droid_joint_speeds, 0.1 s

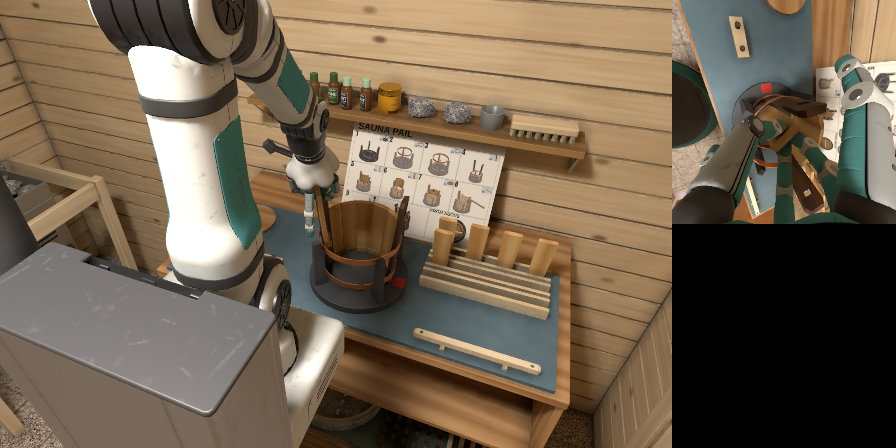R joints -9 -7 140 7 22 62, 480 81 277, 41 11 -90, 49 -86 11, 8, tips 0 -10 146, 89 -29 145, 6 11 146, -7 11 146, -90 -29 145. Torso joints 687. Base. Camera -260 -273 819, 73 31 -61, 38 -92 -1

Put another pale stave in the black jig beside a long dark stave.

[0.01, 0.38, 0.09, 0.22, -0.47, -0.24, 0.90, 0.000, 0.000, 0.000, 0.000, 0.000, 0.000, 0.000, 0.000, 0.000, 0.000, 0.000, 0.000, 0.000, 0.000, 0.000, 0.000, 0.000, 0.000, 0.00]
